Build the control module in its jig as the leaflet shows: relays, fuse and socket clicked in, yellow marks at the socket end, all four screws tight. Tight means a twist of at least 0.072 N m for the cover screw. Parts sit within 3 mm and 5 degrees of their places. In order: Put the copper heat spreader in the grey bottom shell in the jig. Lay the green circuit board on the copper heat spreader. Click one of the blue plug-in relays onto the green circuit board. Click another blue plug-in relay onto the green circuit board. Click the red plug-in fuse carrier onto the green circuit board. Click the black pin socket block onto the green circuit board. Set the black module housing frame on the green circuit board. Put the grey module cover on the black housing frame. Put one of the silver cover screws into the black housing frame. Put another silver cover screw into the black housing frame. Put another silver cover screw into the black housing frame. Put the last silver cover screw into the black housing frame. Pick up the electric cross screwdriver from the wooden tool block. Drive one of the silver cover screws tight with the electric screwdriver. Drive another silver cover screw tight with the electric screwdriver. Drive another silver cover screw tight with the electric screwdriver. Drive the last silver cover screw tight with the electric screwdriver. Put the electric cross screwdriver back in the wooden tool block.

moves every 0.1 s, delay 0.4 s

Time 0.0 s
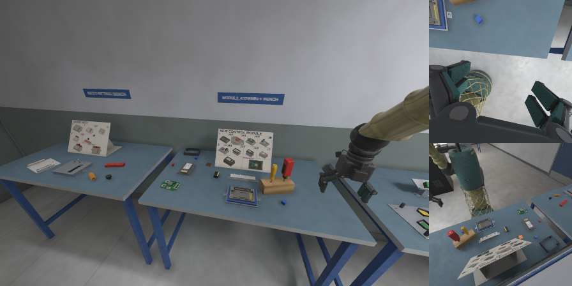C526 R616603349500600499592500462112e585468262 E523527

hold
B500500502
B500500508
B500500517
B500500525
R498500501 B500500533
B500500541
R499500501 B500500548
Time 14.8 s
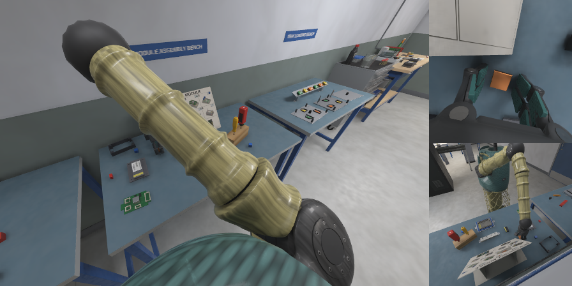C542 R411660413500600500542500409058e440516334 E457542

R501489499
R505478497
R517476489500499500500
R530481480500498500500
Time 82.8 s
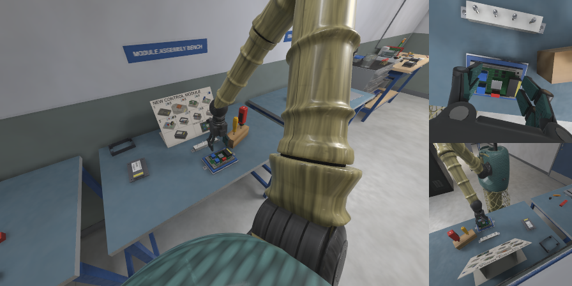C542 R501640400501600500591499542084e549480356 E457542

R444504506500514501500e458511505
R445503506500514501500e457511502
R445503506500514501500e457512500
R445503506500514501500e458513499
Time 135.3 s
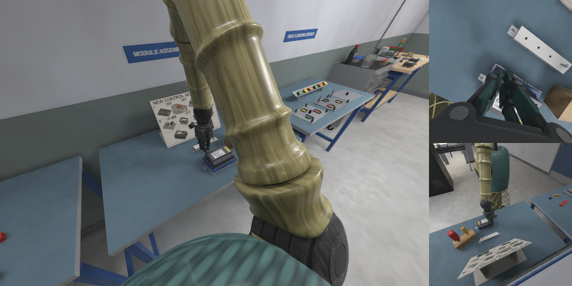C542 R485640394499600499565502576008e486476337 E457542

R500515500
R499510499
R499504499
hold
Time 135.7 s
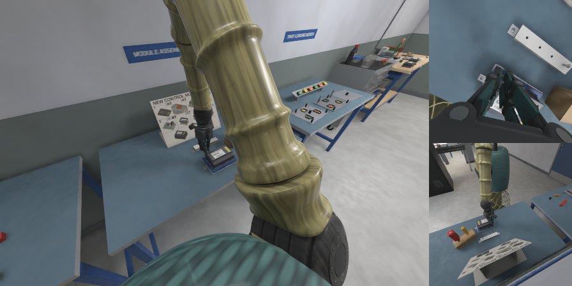C542 R485642394499600499565502576008e486477338 E457542

hold
R499500499500500500510
R499499498500500500509
hold
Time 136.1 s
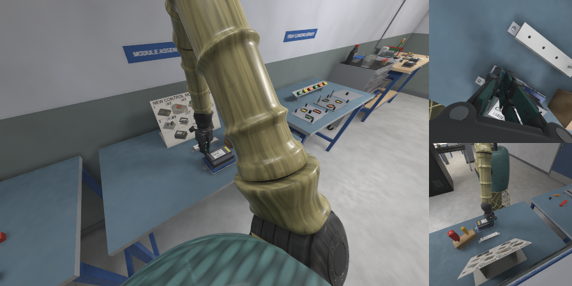C542 R485646394499600499565501576008e486480342 E457542

hold
R501500501
hold
hold
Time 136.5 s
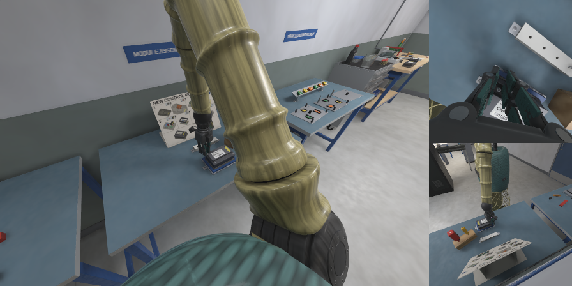C542 R484646394499600499565501576017e485480341 E457542

hold
R500488500
R501478502
R503478512500502500500e497493488
R505486524500505500507e494502498
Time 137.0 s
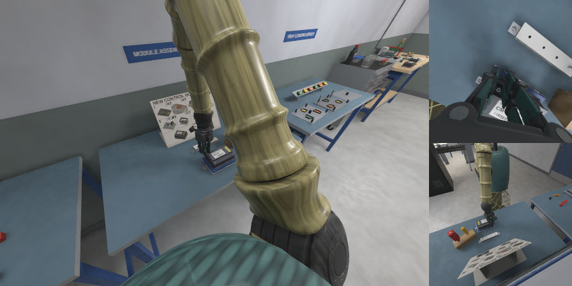C542 R485646394499600499565501576017e486480341 E457542

R507499538500507500500
R511509546500509499500
R512512549500509499500
R511511548501509500500
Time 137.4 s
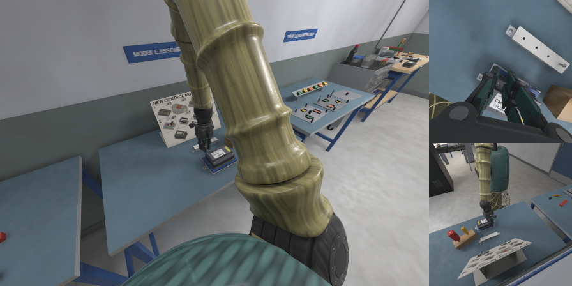C542 R486638398499600499567501574017e485477338 E457542

R510510543501508500500
R509509538501507499500e496523521
R507508531501506499500e495519516
R504505523501504500500e499514512
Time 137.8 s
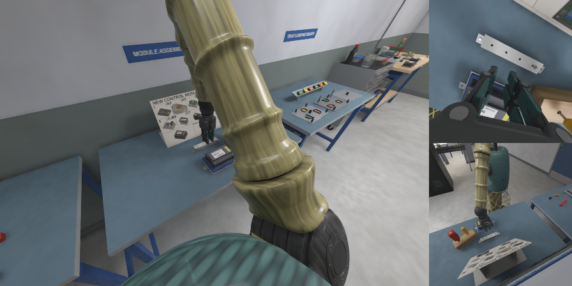C542 R490641418499600499576501565024e484487349 E457542

R503502514501502500500
R502501507501502500500
hold
R500500501
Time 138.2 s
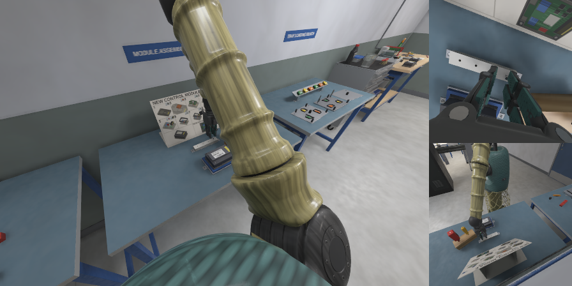C542 R494645432500600499582500557024e483495356 E457542

hold
hold
hold
R499507500
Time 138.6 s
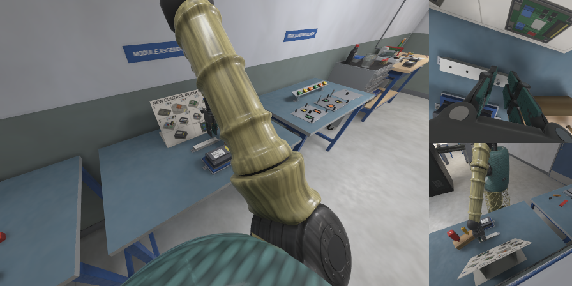C542 R494646437500600500584500555024e483497358 E457542

R499514500
R499514500
R499510500
hold
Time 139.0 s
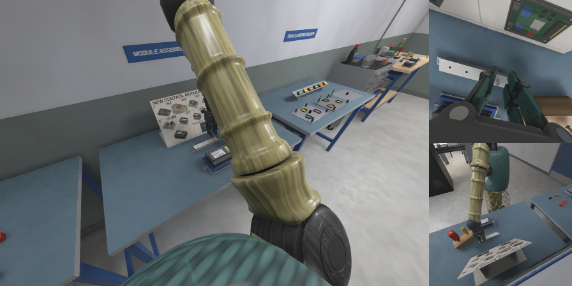C542 R494646437500600500584500555024e483497358 E457542

hold
R500499500501500500476
R500500500
hold
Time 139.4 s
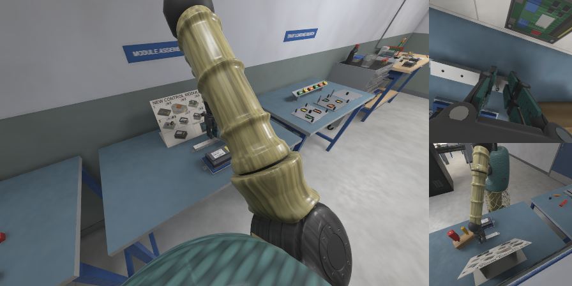C542 R494652437500600500584500555024e483500361 E457542

hold
hold
hold
R500491500
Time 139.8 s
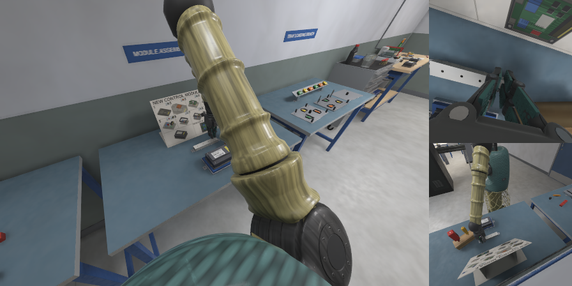C542 R494652437500600501584500555008e483500361 E457542

R500481499
R501477497
R503477494500501500500
R511479484499505500500e500483484
R519481473499509500500e501479480
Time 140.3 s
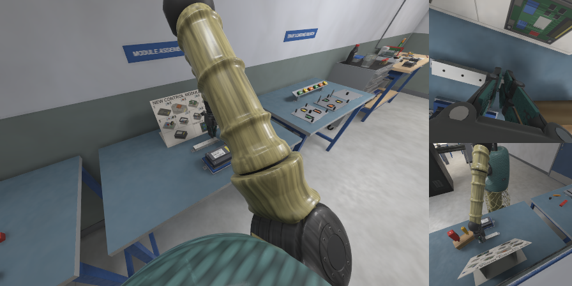C542 R494649437500600501584500555008e484499360 E457542

R523481465500511500500e505475478
R526480462500511500500e506474476
R524481464499511500500e505477477
R521485468499510499500
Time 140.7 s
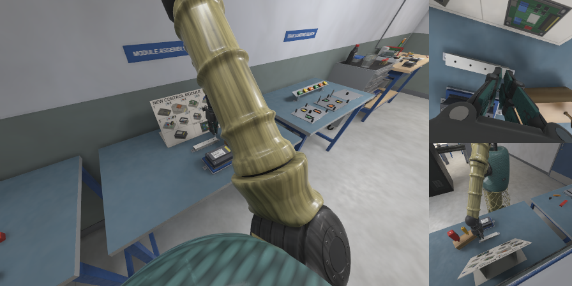C542 R499639430500600501587500548008e485490352 E457542

R515499478499507499500
R509511488499504499500
R504514496
R501511499
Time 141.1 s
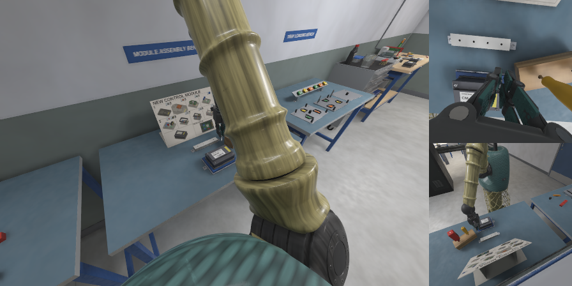C542 R508631417499600501594500535008e487481345 E457542

R500506499
R500503499
R500502499
hold
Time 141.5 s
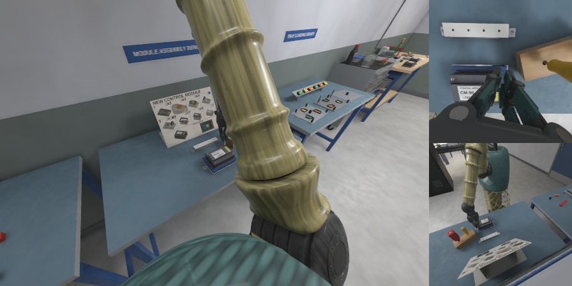C542 R512635412500600500595500530008e489480343 E457542

R499501500
hold
hold
hold
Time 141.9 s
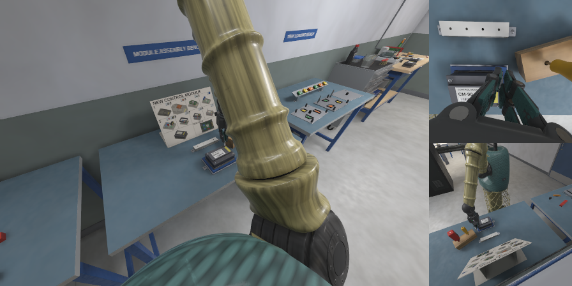C542 R512637412500600500595499530008e489481345 E457542

hold
R500500500502500499500
R499500500503500498500
R499501500
R499503500
R500505500
